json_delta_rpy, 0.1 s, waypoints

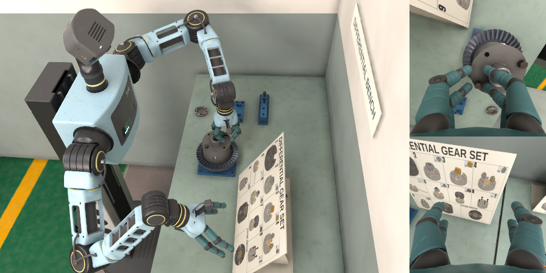R 469 -340 260, 69 19 -70, 27 -96 0, 112, tips 18 -66 131, 19 65 131, -19 65 132, -19 -66 131. L 431 104 141, 0 0 -100, -97 -26 0, 17, tips 19 16 131, 19 -18 131, -19 -18 131, -19 18 131. Base. Camera 576 -836 1223, -16 64 -75, 99 14 -8

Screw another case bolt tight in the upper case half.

{"right": {"position": {"x": -0.6, "y": 0.3, "z": 0.4}, "thumb": {"thumb_x": -0.1, "thumb_y": -0.2, "thumb_z": -0.1}, "index": {"index_x": 0.0, "index_y": -0.3, "index_z": -0.1}, "middle": {"middle_x": 0.0, "middle_y": -1.1, "middle_z": 0.5}, "ring": {"ring_x": 0.0, "ring_y": 1.1, "ring_z": 0.2}}, "left": {"position": {"x": 4.9, "y": 2.3, "z": 3.6}, "rotation": {"roll": 0.1, "pitch": 0.0, "yaw": 17.0}, "grip": 0.18, "thumb": {"thumb_x": 0.0, "thumb_y": 3.8, "thumb_z": 0.9}, "index": {"index_x": 0.0, "index_y": -0.7, "index_z": 0.4}, "middle": {"middle_x": 0.0, "middle_y": 0.2, "middle_z": 0.1}, "ring": {"ring_x": 0.0, "ring_y": -0.4, "ring_z": 0.1}}, "base": {"forward": 0.0, "left": -0.1, "turn_left": 0.0}}
